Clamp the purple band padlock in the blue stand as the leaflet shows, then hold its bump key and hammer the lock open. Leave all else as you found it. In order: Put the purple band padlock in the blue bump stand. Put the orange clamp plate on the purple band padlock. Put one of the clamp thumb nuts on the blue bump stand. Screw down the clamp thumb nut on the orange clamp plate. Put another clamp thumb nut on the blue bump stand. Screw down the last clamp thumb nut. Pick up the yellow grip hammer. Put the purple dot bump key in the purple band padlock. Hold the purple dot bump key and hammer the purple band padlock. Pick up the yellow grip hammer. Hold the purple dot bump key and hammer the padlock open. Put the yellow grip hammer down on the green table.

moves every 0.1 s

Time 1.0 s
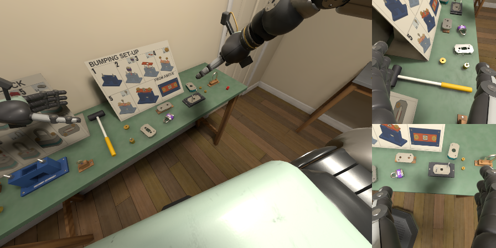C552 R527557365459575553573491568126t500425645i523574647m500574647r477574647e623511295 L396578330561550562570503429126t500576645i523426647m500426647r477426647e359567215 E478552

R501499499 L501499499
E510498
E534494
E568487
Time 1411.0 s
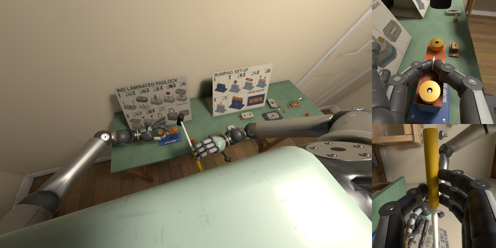C558 R514638296410496456504400500011t500483645i523514646m500513647r477512646e626577298 L472661337588535532533503406000t500506644i523418643m500493646r477422644e389612244 E484558

R529499506
R535502509
R539506514501500499500
R539512519502500498500
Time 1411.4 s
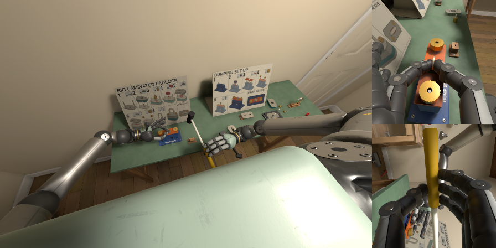C558 R529640301410497456503400499011t500483645i523514646m500513647r477512646e629572296 L472661337588535532533503406000t500506644i523421645m500493646r477422645e388612244 E484558

R536517523502500497500
R534519525502499497500
R534520525502499496500
R531520527501500496500
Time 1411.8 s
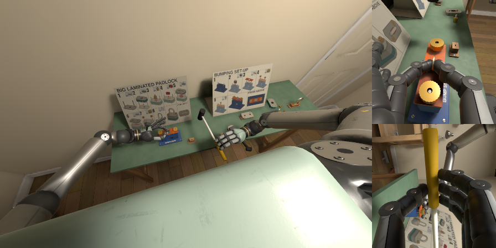C558 R545648312410503456498400497011t500483645i523514646m500513647r477512646e627572299 L472661337588535532533503406000t500506644i523421645m500493646r477422646e388612244 E484558

R527520531500501496500
R516517536499501497500
R504513543497502498500e476515523
R494510546496503498500
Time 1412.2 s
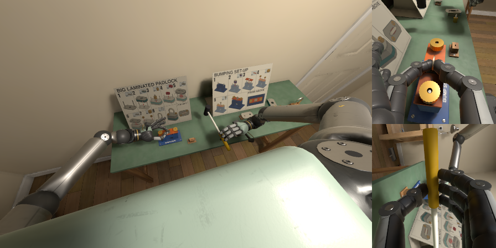C558 R553656328410505458494400500011t500483645i523514646m500513647r477512646e619577308 L472661337588535532533503406000t500506644i523421645m500493646r477422646e388612244 E484558

R491509546495503498500
R490509546495503498500
R489510546495503497500
R489512536498502493500
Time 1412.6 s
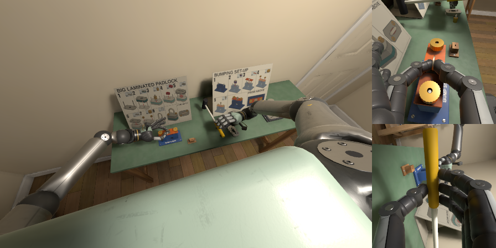C558 R549660349408505461490401509011t500483645i523514646m500513647r477512646e604586317 L472661337588535532533503406000t500506644i523421645m500493646r477422646e388612244 E484558

R490516519503501487500
R491517507507500483500
R492515499510499482500
R493511496511498483500
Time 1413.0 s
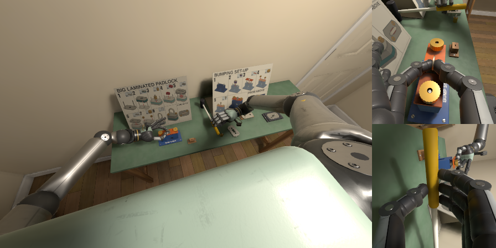C558 R546668354412529462468405501011t500483645i523514646m500513647r477512647e602582320 L472661337588535532533503406000t500506644i523421645m500493646r477422646e388612244 E484558

R493510496512498483500t500523489r500489495
R492509497512499483500
R493507496511499483500
R492506496510500482500
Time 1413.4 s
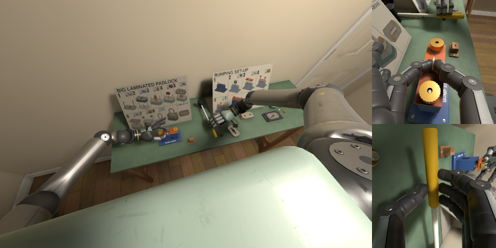C558 R543673353424555467446417486011t500483645i523514646m500513647r477512646e609573320 L472661337588535532533503406000t500506644i523421645m500493646r477422646e388612244 E484558

R492505497509500481500
R492505497509500482500
R492505497509500482500
R491504497508501481500
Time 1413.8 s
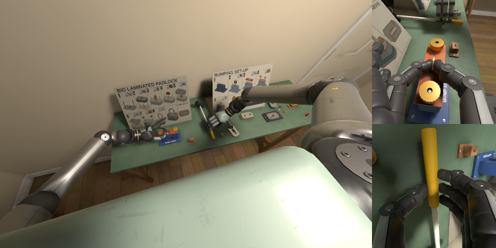C558 R541677352442578476426437476011t500483645i523513646m500513647r477513647e611567319 L472661337588535532533503406000t500506644i523421645m500493646r477422646e388612244 E484558

R492502497507501481500
R491502497506501481500
R492502497505501481500
R492502497504501481500i500492497
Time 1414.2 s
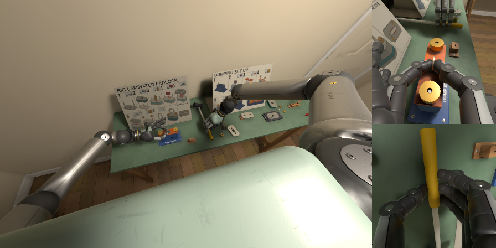C558 R538679352466593484411463473011t500483645i523513646m500513647r477513647e607565324 L472661337588535532533503406000t500506644i523421645m500493646r477422646e389612244 E484558

R493501497504501483500
R494501497503501485500
R495500498502501486500
R496500498502500488500
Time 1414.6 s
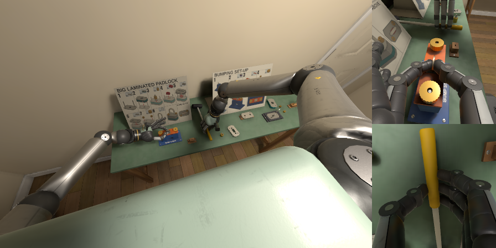C558 R536680351489599489405486473011t500484645i523513646m500513647r477513647e597564330 L472661337588535532533503406000t500506644i523421645m500493646r477422646e389612244 E484558

R496500498502500489500
R497500498501501491500e475499512
R498499498501501493500
R499499498501500496500
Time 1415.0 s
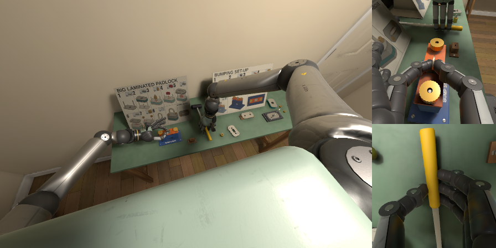C558 R535680351502600491404500474011t500484645i523513646m500513647r477513647e589564334 L473661337588535532533503406000t500506644i523421645m500493646r477422646e389612244 E484558

R499499498500500498500i500493498r500487494
hold
hold
R499500499501501498500
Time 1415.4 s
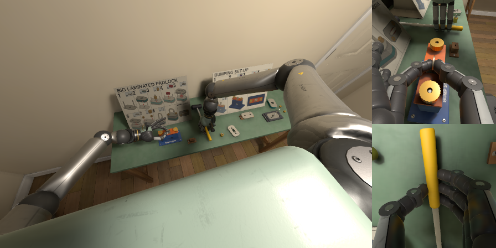C558 R535680351504600491404501474011t500484645i523513646m500513647r477513646e587564335 L473661337588535532533503406000t500506644i523421645m500493646r477422646e389612244 E484558

R499502499502501496500
R498503499502502494500
R498503499503502494500
R498502499503502495500
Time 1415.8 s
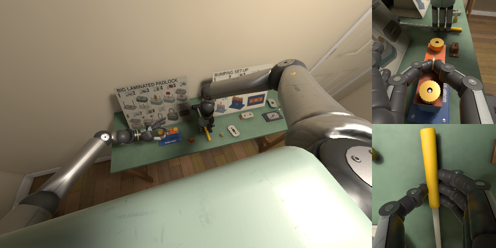C558 R534681351511599494403510476011t500484645i523513646m500513647r477513646e582565336 L473661337588535532533503406000t500506644i523421645m500493646r477422646e389612244 E484558

R499501499502501496500
R500500499501501498500
hold
hold
